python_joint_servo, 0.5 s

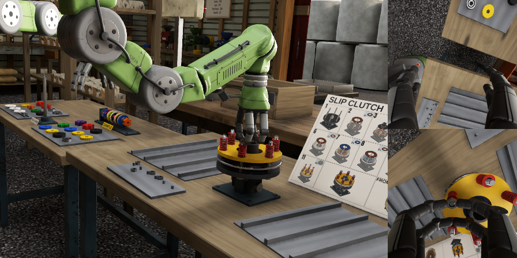R joints 21 6 36 74 113 155 51, 497 -360 980, 0 0 -100, 75 66 0, 13, tips 18 -15 131, 18 14 131, -18 8 129, -18 -7 129. L joints 15 38 39 24 136 126 -61, 645 348 1035, 0 0 -100, 100 -3 0, 126, tips 19 74 147, 18 -74 147, -18 -74 146, -18 74 147. Torso joints 817. Base. Camera -482 -799 1250, 83 52 -22, 54 -84 6
right.servo_j([0.372, 0.096, 0.625, 1.296, 1.979, 2.712, 0.882])
right.gripper.move(0.013)
right.move_thumb(0.018, -0.015, 0.131)
right.move_index(0.018, 0.014, 0.131)
right.move_middle(-0.018, 0.008, 0.129)
right.move_ring(-0.018, -0.007, 0.129)
left.servo_j([0.262, 0.662, 0.672, 0.427, 2.370, 2.196, -1.065])
left.gripper.move(0.126)
left.move_thumb(0.019, 0.074, 0.147)
left.move_index(0.018, -0.074, 0.147)
left.move_middle(-0.018, -0.074, 0.146)
left.move_ring(-0.018, 0.074, 0.147)
torso.move(0.817)
base.move(0.000, 0.000, 0.000)

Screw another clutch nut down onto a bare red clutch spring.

right.servo_j([0.393, 0.106, 0.495, 1.468, 1.814, 2.892, 1.816])
right.gripper.move(0.000)
right.move_thumb(0.018, -0.011, 0.129)
right.move_index(0.015, 0.008, 0.128)
right.move_middle(-0.018, 0.007, 0.128)
left.move_thumb(0.018, 0.073, 0.148)
left.move_index(0.018, -0.073, 0.147)
left.move_middle(-0.018, -0.075, 0.146)
left.move_ring(-0.018, 0.075, 0.146)
